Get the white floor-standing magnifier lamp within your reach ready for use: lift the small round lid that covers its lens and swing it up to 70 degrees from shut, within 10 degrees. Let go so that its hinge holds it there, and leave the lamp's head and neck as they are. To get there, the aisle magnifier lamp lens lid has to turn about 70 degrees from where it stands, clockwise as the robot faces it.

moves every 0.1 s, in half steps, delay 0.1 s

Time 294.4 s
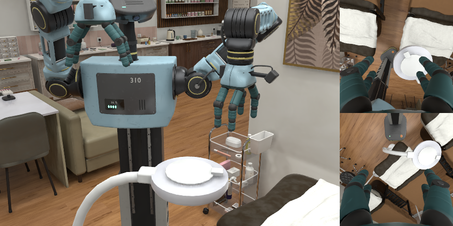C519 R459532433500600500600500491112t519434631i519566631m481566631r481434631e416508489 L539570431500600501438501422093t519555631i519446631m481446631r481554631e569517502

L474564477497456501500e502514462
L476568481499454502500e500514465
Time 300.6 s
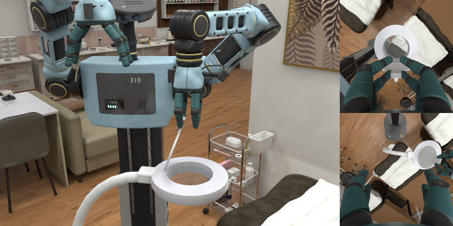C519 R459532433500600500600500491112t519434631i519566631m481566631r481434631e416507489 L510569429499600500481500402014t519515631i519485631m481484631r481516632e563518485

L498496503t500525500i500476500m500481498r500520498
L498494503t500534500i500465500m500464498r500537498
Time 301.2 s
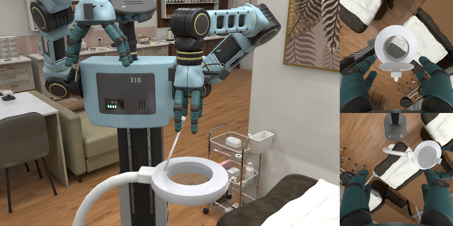C519 R459532433500600500600500491112t519434631i519566631m481566631r481434631e416507489 L511567429499600500481500402107t519563632i519440632m481437631r481562631e563518485

L501436503
L500422504
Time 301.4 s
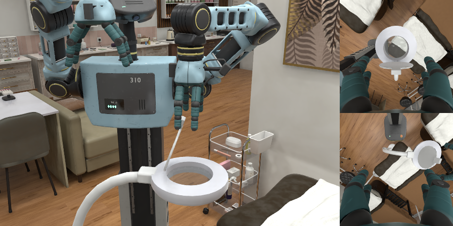C519 R459532433500600500600500491112t519434631i519566631m481566631r481434631e416507489 L511565429499600500481499402112t519566631i519435631m481434631r481566631e563517486

L498416503r500499500
L498424503501500498500
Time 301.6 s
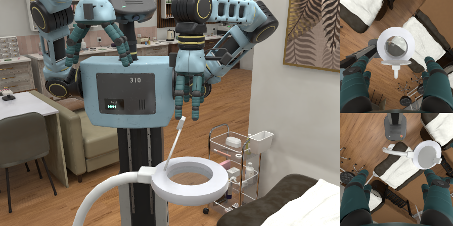C519 R459532433500600500600500491112t519434631i519566631m481566631r481434631e416507489 L511558429499600500481499402112t519566631i519434631m481434631r481567631e561516486

L498436503
L498458503
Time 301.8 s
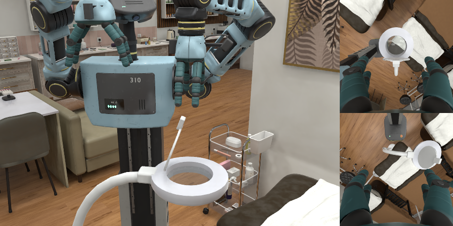C519 R459532433500600500600500491112t519434631i519566631m481566631r481434631e416507489 L511551429499600500481500402112t519566631i519434631m481434631r481566631e559514487

L498478503
hold
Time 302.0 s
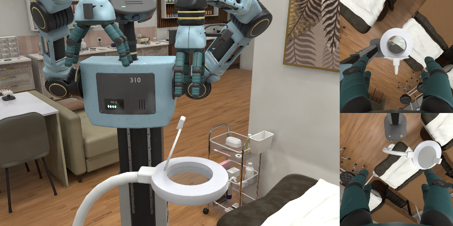C519 R459532433500600500600500491112t519434631i519566631m481566631r481434631e416507489 L511546429499600500481500402112t519566631i519434631m481434631r481566631e557512487

hold
hold
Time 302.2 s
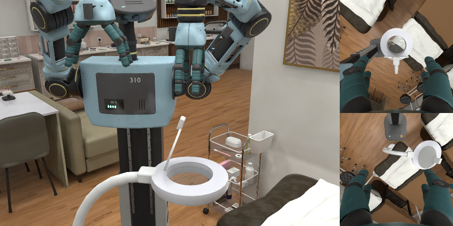C519 R459532433500600500600500491112t519434631i519566631m481566631r481434631e416507489 L511545429500600500481500402112t519566631i519434631m481434631r481566631e557512487

hold
hold
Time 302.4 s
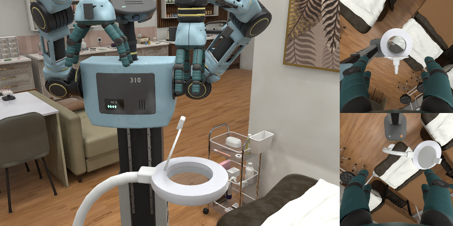C519 R459532433500600500600500491112t519434631i519566631m481566631r481434631e416507489 L511545429500600500481500402112t519566631i519434631m481434631r481566631e557512487

hold
hold
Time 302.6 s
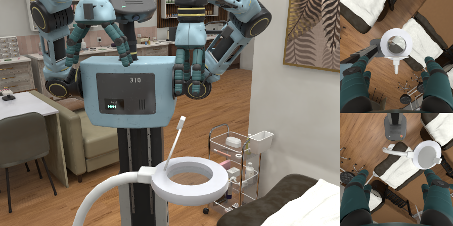C519 R459532433500600500600500491112t519434631i519566631m481566631r481434631e416507489 L511545429500600500481500402112t519566631i519434631m481434631r481566631e557512487

hold
hold
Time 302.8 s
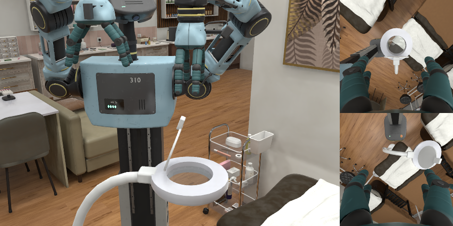C519 R459532433500600500600500491112t519434631i519566631m481566631r481434631e416507489 L511545429500600500481500402112t519566631i519434631m481434631r481566631e557512487

done
